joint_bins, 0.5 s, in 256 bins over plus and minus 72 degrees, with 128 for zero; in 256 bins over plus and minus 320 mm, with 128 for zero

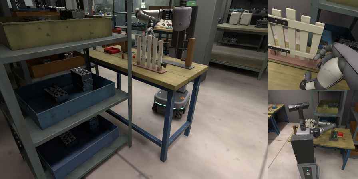R joints 91 66 81 125 43 51 -65, 520 -108 1010, 24 56 -79, 90 -43 -2, 20, tips 13 17 91, 14 62 91, 6 37 63, -9 34 55. Torso joints 813. Base. Camera 1881 516 1273, -77 -45 -46, -51 86 1

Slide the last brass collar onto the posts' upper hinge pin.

132 160 119 126 144 111 91 64 128 128 128 128 128 128 128 128 128 128 128 128 128 128 128 128
